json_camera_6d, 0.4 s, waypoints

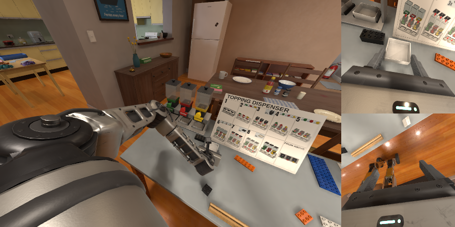R 347 317 112, 0 79 61, 71 43 -56, 110. L 226 202 644, 44 -3 90, 85 32 -41, 69. Base. Head 45 38. Camera 580, 0 -79 -61
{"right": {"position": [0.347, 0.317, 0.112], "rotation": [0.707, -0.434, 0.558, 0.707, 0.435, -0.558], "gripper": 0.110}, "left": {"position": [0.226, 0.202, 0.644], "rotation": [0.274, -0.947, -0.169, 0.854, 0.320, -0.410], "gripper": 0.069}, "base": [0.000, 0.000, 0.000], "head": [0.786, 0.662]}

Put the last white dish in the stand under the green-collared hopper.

{"right": {"position": [0.347, 0.317, 0.112], "rotation": [0.708, -0.434, 0.558, 0.707, 0.435, -0.558], "gripper": 0.110}, "left": {"position": [0.223, 0.172, 0.619], "rotation": [0.275, -0.947, -0.168, 0.854, 0.321, -0.410], "gripper": 0.059}, "base": [0.000, 0.000, 0.000], "head": [0.785, 0.662]}
